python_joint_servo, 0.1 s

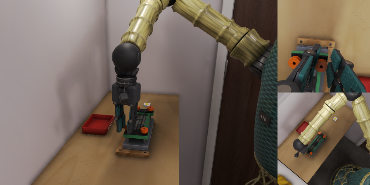R joints 128 30 52 117 -67 -63 3, 632 -64 988, 1 0 -100, 92 -38 1, 24. Torso joints 608. Camera 631 663 1364, -5 -94 -34, -100 5 1
arm.servo_j([2.234, 0.531, 0.913, 2.045, -1.165, -1.102, 0.052])
arm.gripper.move(0.024)
torso.move(0.608)

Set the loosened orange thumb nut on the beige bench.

arm.servo_j([2.187, 0.568, 0.977, 2.066, -1.202, -1.141, -0.400])
arm.gripper.move(0.022)
torso.move(0.609)
